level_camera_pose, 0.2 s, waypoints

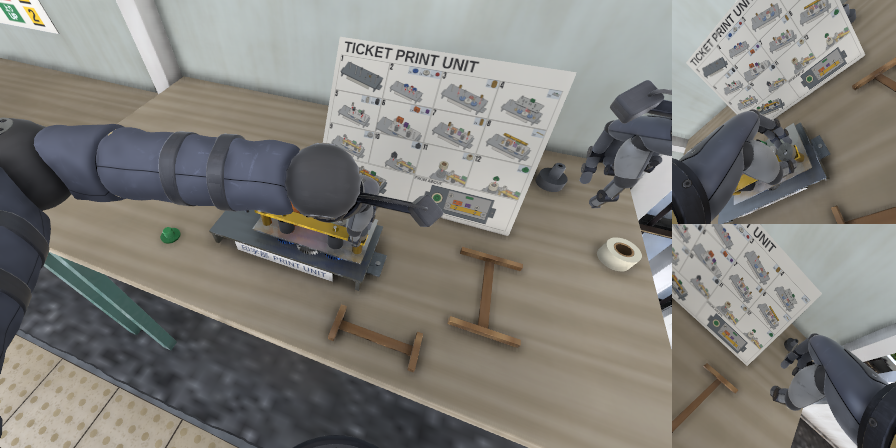R 358 322 331, 0 100 0, 18 0 98, 19, tips 15 23 125, 15 71 126, 6 43 74, -10 41 66, -21 39 60. L 34 412 325, 0 100 0, -32 0 -95, 21, tips 15 -29 124, 24 -64 125, 5 -65 125, -10 -41 59, -21 -40 53. Base. Head 0 50. Camera 1374, -1 77 64, 100 1 0
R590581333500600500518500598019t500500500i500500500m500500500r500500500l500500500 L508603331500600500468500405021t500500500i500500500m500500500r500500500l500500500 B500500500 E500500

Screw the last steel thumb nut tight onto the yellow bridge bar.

R590581333500600500518500598018t501500500r500501500 L508603331500600500459500409006t502473490i498512496m501512495r500499498l500499499
